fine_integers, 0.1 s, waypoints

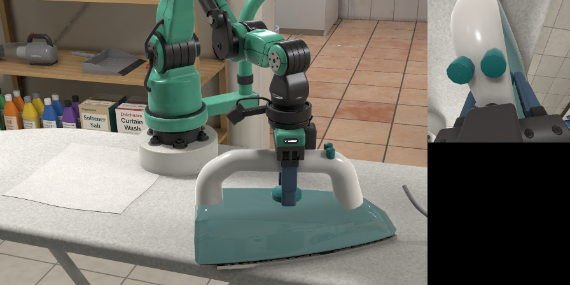R 329 27 968, 0 0 -100, 89 -45 0, 41. Camera 949 -359 1360, -83 38 -41, 43 90 -4
32926,2685,96763,26751,16418,-27,4097

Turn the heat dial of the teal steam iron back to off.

32975,2716,96770,24815,19217,-22,3301
